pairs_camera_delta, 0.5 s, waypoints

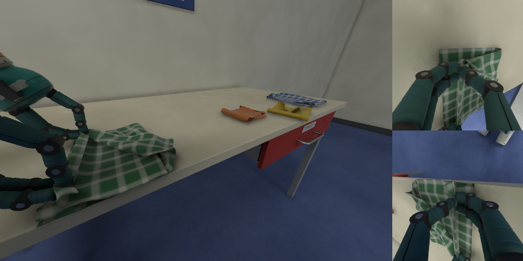R -192 71 173, 40 69 60, -75 62 -21, 0, tips 0 -12 145, 12 3 146, -12 3 147. L -286 2 314, 40 69 61, 76 -62 21, 0, tips 0 11 146, 12 -6 147, -12 -3 147. Base. Head 0 26. Camera 975, 0 -90 -44

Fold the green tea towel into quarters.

R: position x=+0 y=+4 z=+0 rotation rx=+0.0 ry=-0.1 rz=+0.1 thumb thumb_x=+0 thumb_y=+11 thumb_z=-5 index index_x=+0 index_y=-6 index_z=-3 middle middle_x=+0 middle_y=-8 middle_z=-4 | L: position x=-2 y=+4 z=+2 rotation rx=+0.1 ry=-0.1 rz=+0.0 thumb thumb_x=+0 thumb_y=-13 thumb_z=-6 index index_x=+0 index_y=+8 index_z=-4 middle middle_x=+0 middle_y=+9 middle_z=-4 | base forward=+0 left=+0 turn_left=+0.0 | head pan=-0.6 tilt=-0.2
